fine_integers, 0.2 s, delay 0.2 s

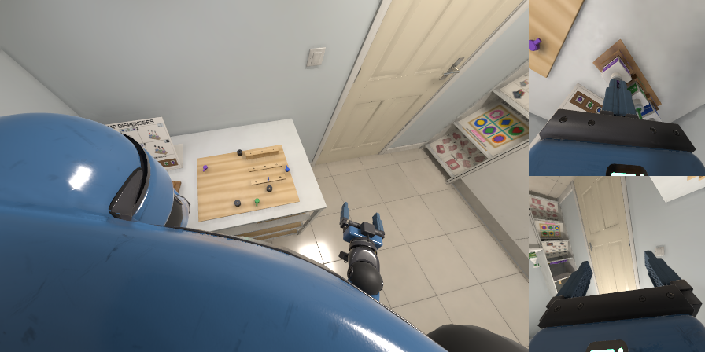R 392 -203 315, 94 4 -34, -4 100 0, 94. L 250 672 153, 0 0 -100, -91 42 0, 5. Base. Camera 90 26 908, 44 19 -88, 40 -92 0
39175,-20254,31458,-366,19210,250,9400,25044,67179,15349,-16959,26422,-53,451,0,0,0

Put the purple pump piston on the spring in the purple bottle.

39175,-20247,31462,-365,19209,251,9400,25049,67189,14921,-16959,26422,-54,1951,1,-1,0
